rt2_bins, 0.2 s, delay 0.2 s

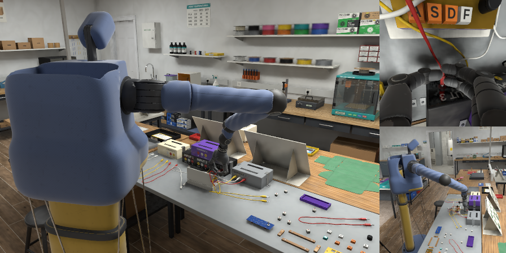R 667 -454 30, 17 20 -96, 49 83 26, 0, tips 0 -12 158, 15 6 159, -15 13 160. Base. Camera -1071 -642 890, 93 19 -30, 20 -98 -1

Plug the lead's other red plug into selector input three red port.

0 130 127 128 128 128 128 255 128 130 127 128 126 127 128 126 127 128 128 128
